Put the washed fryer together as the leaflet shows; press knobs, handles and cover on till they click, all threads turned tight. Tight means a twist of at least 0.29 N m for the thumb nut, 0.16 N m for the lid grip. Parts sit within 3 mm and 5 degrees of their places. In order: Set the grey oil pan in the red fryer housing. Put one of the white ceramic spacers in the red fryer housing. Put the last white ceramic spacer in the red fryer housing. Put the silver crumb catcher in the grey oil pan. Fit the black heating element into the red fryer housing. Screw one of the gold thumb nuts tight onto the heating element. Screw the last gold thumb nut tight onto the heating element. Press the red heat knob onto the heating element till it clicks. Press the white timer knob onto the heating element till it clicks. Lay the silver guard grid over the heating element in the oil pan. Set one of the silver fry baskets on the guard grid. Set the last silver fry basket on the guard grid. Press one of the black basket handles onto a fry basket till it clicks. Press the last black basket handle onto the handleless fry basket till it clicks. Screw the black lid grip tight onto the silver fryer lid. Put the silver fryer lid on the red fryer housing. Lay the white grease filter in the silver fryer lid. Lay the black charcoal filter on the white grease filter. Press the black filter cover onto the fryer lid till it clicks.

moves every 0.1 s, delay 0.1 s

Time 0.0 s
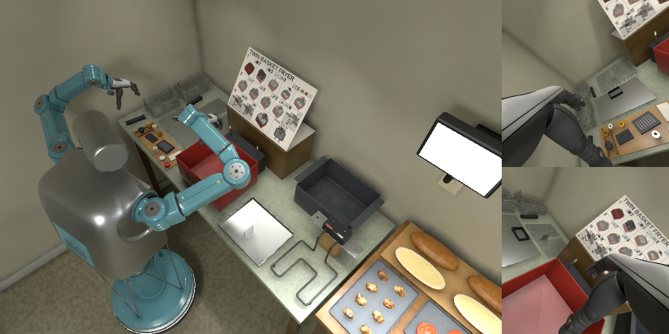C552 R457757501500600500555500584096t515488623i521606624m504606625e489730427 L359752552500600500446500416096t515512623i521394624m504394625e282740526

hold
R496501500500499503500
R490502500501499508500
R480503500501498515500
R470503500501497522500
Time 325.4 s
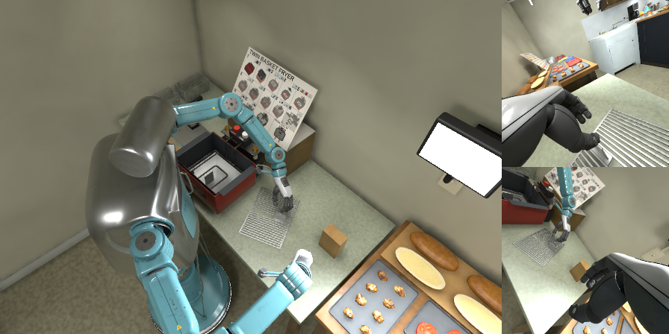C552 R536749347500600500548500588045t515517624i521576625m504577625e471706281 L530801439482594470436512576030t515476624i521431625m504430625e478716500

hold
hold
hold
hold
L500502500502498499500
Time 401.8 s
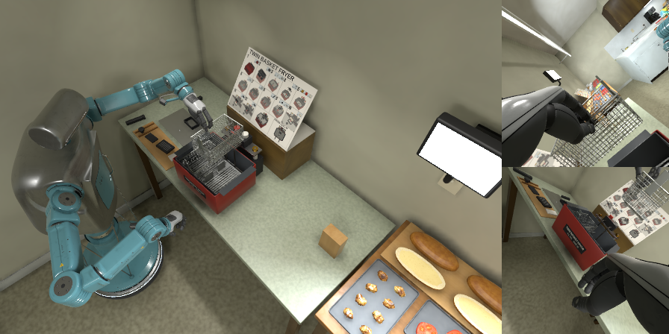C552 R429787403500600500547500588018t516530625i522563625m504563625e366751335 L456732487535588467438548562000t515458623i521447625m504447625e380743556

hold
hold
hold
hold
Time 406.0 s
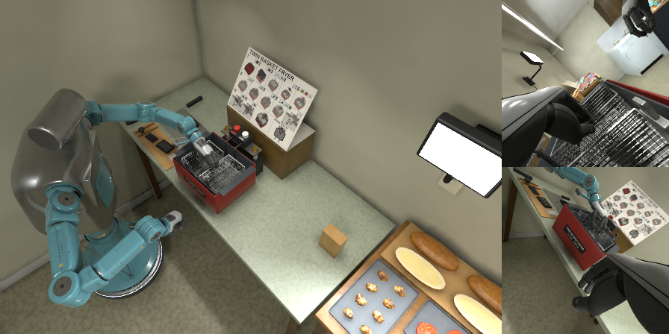C552 R428787403500600500547500588018t516530625i522563625m504563625e366751335 L457794486533589468438546564000t516458623i521447625m504447625e371777560

hold
L499499500500501500500
hold
L500501501
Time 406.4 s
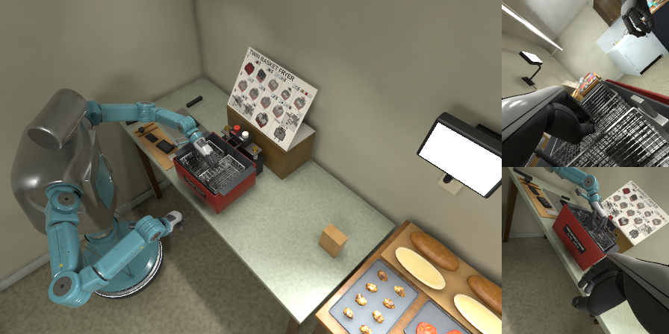C552 R428787403500600500547500588018t516530625i522563625m504563625e366751335 L457794486532589468439546564000t516458623i521447625m504447625e371777560

L500503501
L500506500
L500506500
hold
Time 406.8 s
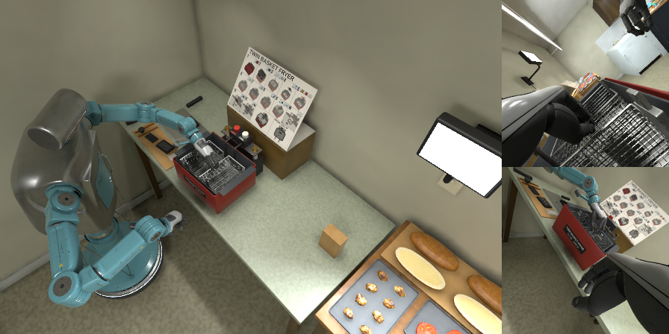C552 R428787403500600500547500588018t516530625i522563625m504563625e366751335 L457796487532589468439546565000t516458623i521447625m504447625e370778560

L499500500
hold
hold
L500501499501500501500t504469483i498527484m501516490
L501501499503500503500t501489496i499510496m500506497
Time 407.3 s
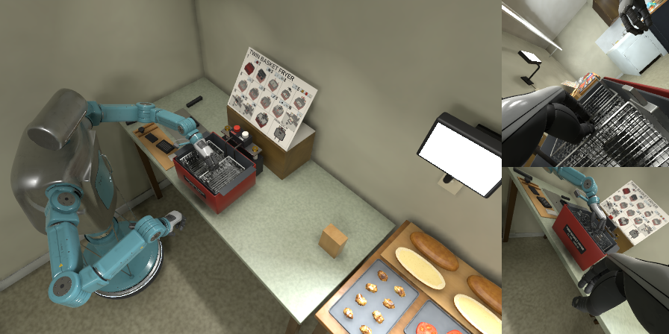C552 R428787403500600500547500588018t516530625i522563625m504563625e366751335 L457797487532589468439546565000t516458623i521447625m504447625e370778560

L501500498504500505500t500501500i500499500m500499500
L501498498506500506500t500501500
L501497499507500506500t500501500i500498500m500498500
L501494499506500506500t500501500i500498500m500498500
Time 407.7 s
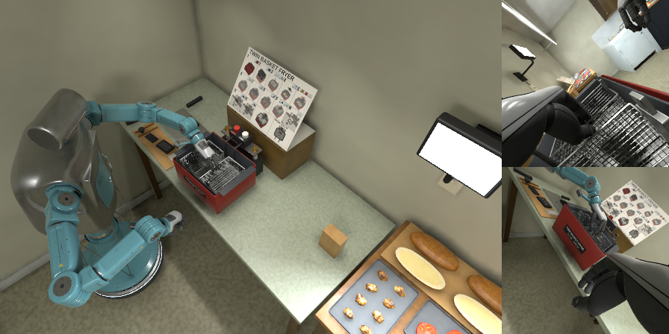C552 R428787403500600500547500588018t516530625i522563625m504563625e366751335 L457797486526593474436537567001t515461623i521445625m504445625e373775558

L501491500504500504500t500504500i500495500m500495500
L500488500t500505500
L500483500
L500480500t500502501i500498500m500498500
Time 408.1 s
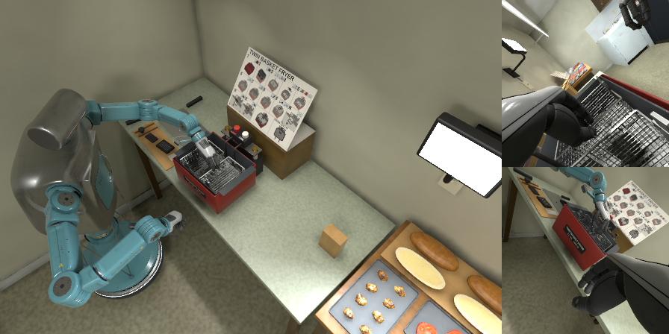C552 R428787403500600500547500588018t516530625i522563625m504563625e366751335 L457794486521596479434529569008t515465623i521441625m504441625e376771556

L500479500
L500482500
L500488500
hold
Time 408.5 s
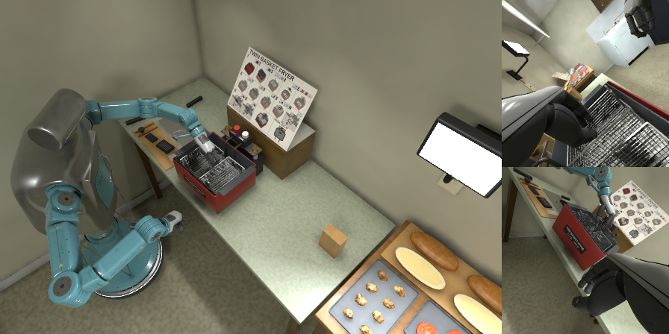C552 R428787403500600500547500588018t516530625i522563625m504563625e366751335 L457785486521596479434530569012t515467624i521440625m504440625e377767556

hold
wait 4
L500501500
hold
hold
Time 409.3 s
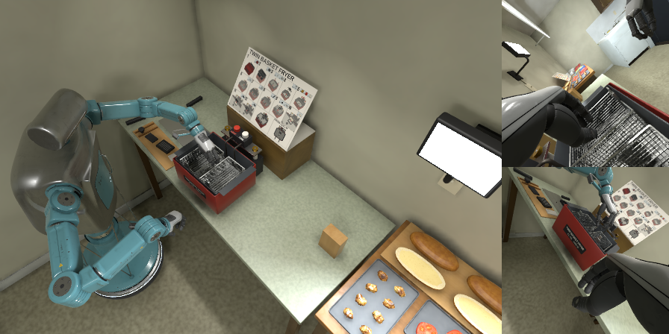C552 R428787403500600500547500588018t516530625i522563625m504563625e366751335 L457785486521596479434530569012t515467624i521440625m504439625e378766556

hold
R500492500 L499495507500495501500t500506500i500495500m500495500e498494507
R500481500 L498489515501490501500t500511500i500490500m500490500
R500466500 L496486527502482502500
R500455500 L495488536502476504500t500506500
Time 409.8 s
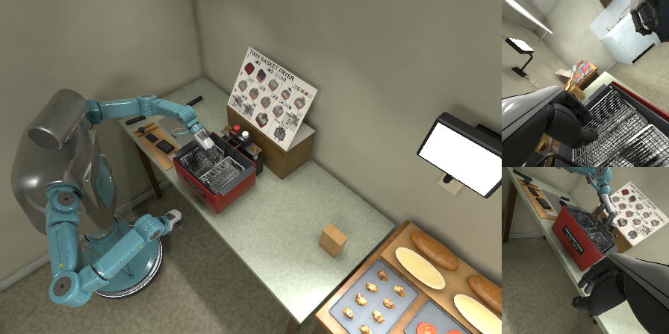C552 R428783403500600500547500588018t516530625i522563625m504563625e366751335 L457782489522596481429529565021t515471625i521435625m504435625e377764559

R501448500 L495490542502472504500
R501447500 L495493542502471504500
R500447500 L495495542502471505500
R500451500 L495496542501471505500
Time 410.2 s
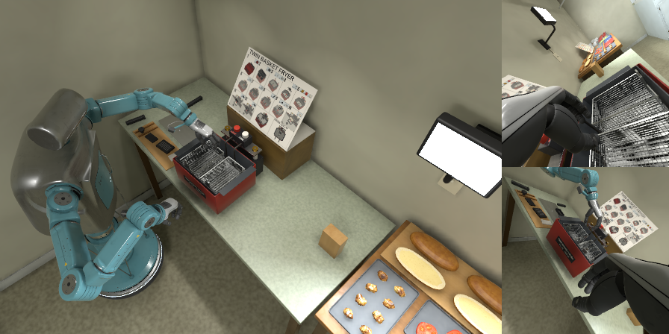C552 R428763403500600500547500588018t516530625i522563625m504563625e374750339 L454778506522597493409523534032t515477624i521430625m504430625e373761566

R500469501 L495499542500472505500
L496502539500474504500
L497502525500483503500e497495505
R501501499
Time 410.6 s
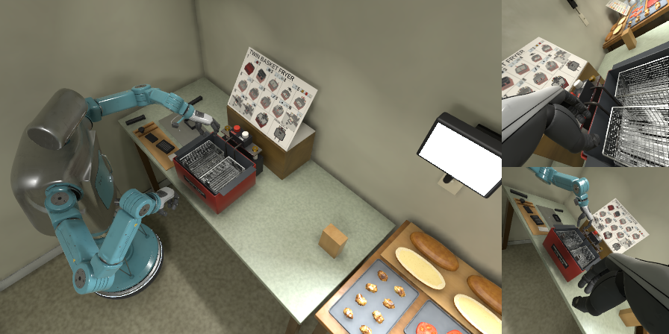C552 R428749403500600500547500588018t516530625i522563625m504563625e381748344 L452778524516599501401516494033t515477624i521430625m504430625e370759570

hold
R500500500
hold
hold
B500499502
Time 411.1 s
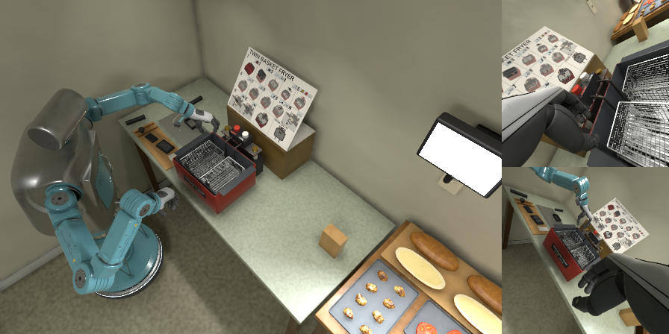C552 R428749403500600500547500588018t516530625i522563625m504563625e381748344 L452778527515599502402515489033t515477624i521430625m504430625e370758571

B501497508
B502493517
B504489527
B505485535
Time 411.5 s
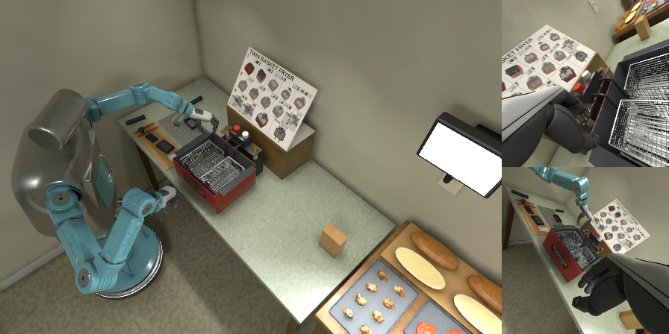C552 R430749405500600500545500589018t516530625i522563625m504563625e385748344 L451778529515599502402515486033t515477624i521430625m504430625e368758571

B506481543
B507478551
B509476558
B510474564
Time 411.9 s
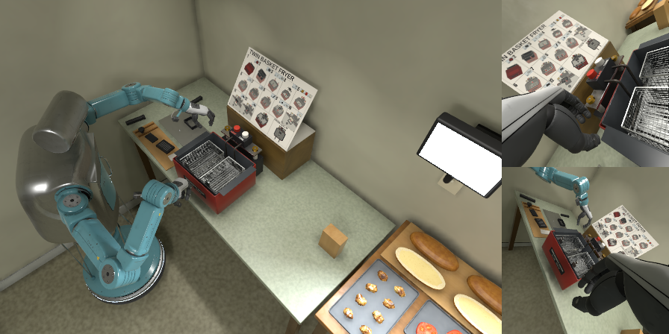C552 R440749414500600500533500594018t516530625i522563625m504563625e403748348 L445778540514599504405515474033t515477624i521430625m504430625e357758571

B510472569
B511470573
L500500500 B512468576
B512467579
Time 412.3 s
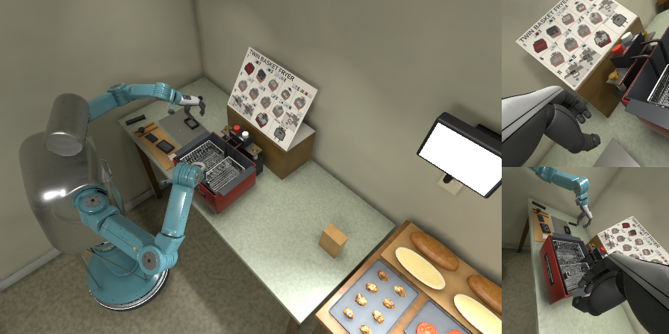C552 R454749433500600500513500599018t516530625i522563625m504563625e432748361 L432778557513599507412515455033t515477624i521430625m504430625e340758569

B513467581
B513467581
B512467580
B512468578
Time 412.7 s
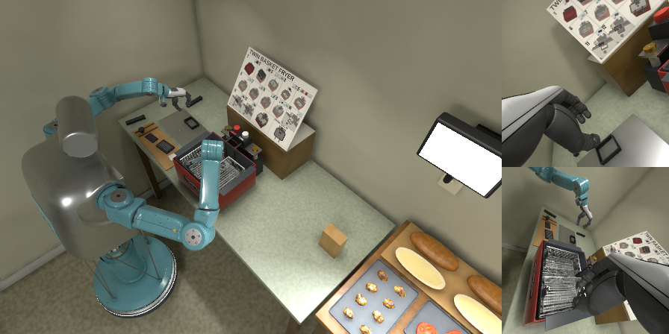C552 R465749458500600500488500599018t516530625i522563625m504563625e461748382 L414778573511599510426515435033t515477624i521430625m504430625e321758562

B512469575
B511471571
B510473567
B509475561
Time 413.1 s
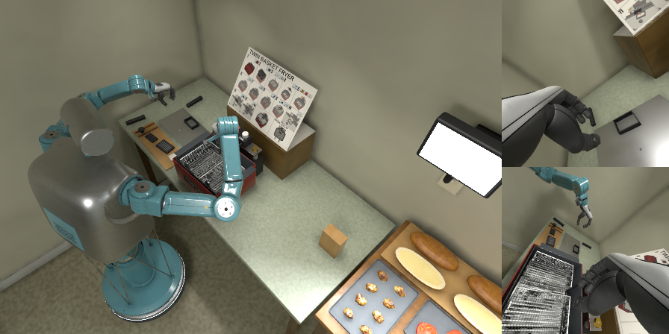C552 R470749483500600500466500594018t516530625i522563625m504563625e483748408 L393778583509599512443515419033t515477624i521430625m504430625e306758551

B508477555
B507480548
B505484540
B504487531
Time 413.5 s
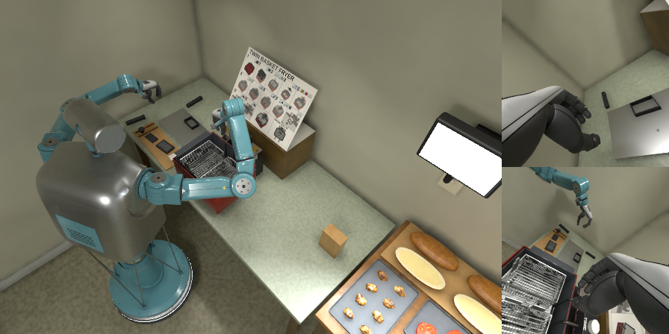C552 R469749502500600500450500587018t516530625i522563625m504563625e495748431 L376778587506599513458515411033t515477624i521430625m504430625e296758541

B503491522
B502494513
hold
hold
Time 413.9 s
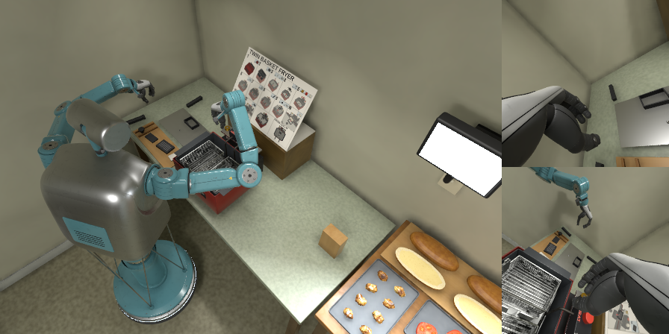C552 R468749510500600500444500583018t516530625i522563625m504563625e499748441 L369778588505599514464515408033t515477624i521430625m504430625e292758536

hold
hold
hold
L495503502499496500500
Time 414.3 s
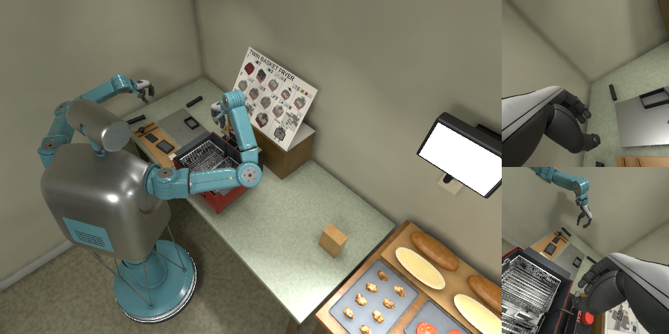C552 R468749510500600500444500583018t516530625i522563625m504563625e499748441 L369778588505599514464515408033t515477624i521430625m504430625e292758536

L489507505499491500500
L480513510498484501500
L473517513496477501500
L469520514495474501500
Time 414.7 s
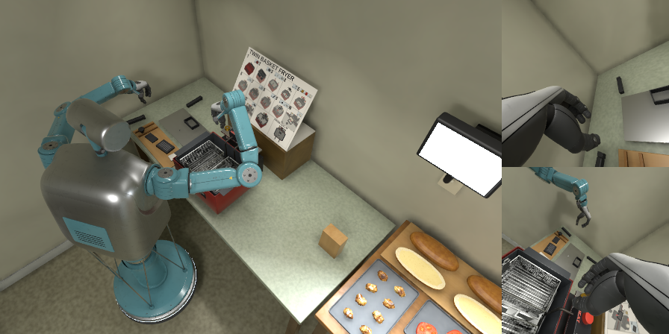C552 R468749510500600500444500583018t516530625i522563625m504563625e499748441 L363782591503599512481512403033t515477624i521430625m504430625e292759536

L468523514495473501500
L469529514496474500500
L471535513496476500500
L475541512497479499500e501513497
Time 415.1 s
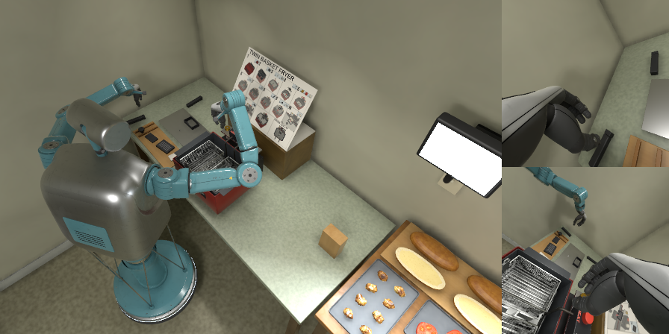C552 R468749510500600500444500583018t516530625i522563625m504563625e499748441 L350793597499600505519505402033t515477624i521430625m504430625e292763535

L479546510498482499500e502515496
L481548509498484499500e503517496
L483545507498486500500
L489528504499491500500
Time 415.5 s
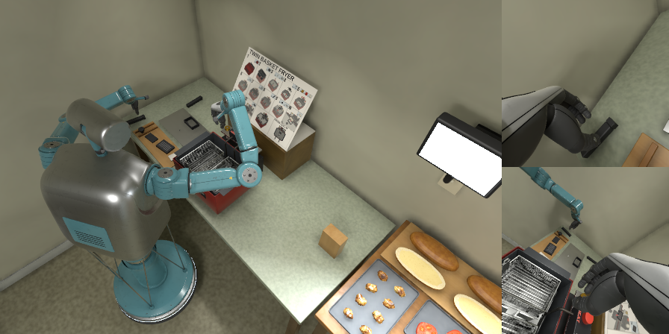C552 R468749510500600500444500583018t516530625i522563625m504563625e499748441 L341812601500600501544501410033t515477624i521430625m504430625e293769533

L496509502
L500500500
hold
hold
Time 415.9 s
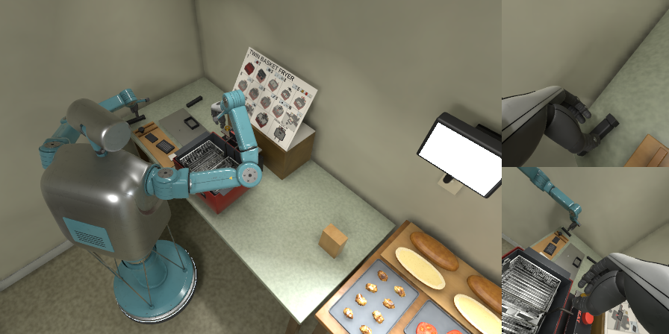C552 R468749510500600500444500583018t516530625i522563625m504563625e499748441 L339817601500600500549500413033t515477624i521430625m504430625e294772533

hold
L499504501500499500500
L498509503
L499517503499498500500
L499522502
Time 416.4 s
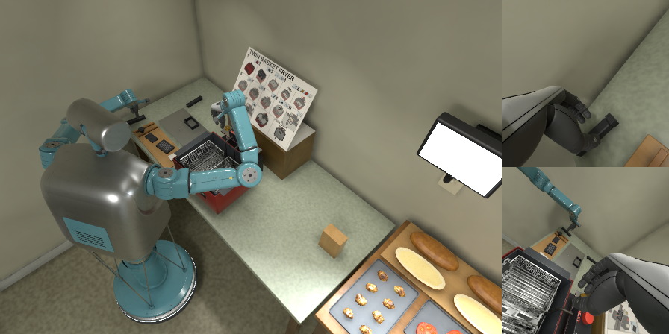C552 R468749510500600500444500583018t516530625i522563625m504563625e499748441 L338819602500600500549500413033t515477624i521430625m504430625e294773533

L499521501500499500500
L499517500
L500510500
hold
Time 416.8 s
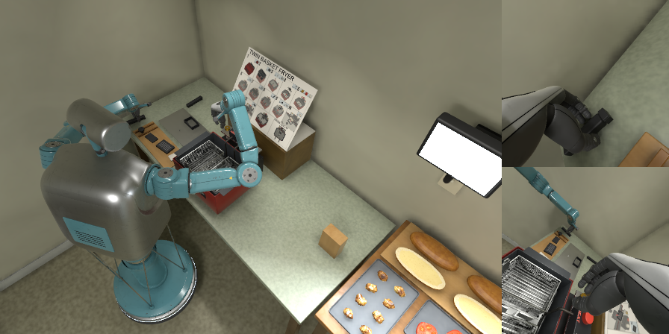C552 R468749510500600500444500583018t516530625i522563625m504563625e499748441 L338827603500600499551500414033t515477624i521430625m504430625e296776532

hold
hold
Lt500494500i500505500m500505500
Lm500510500
Lt500494500i500505500m500504500
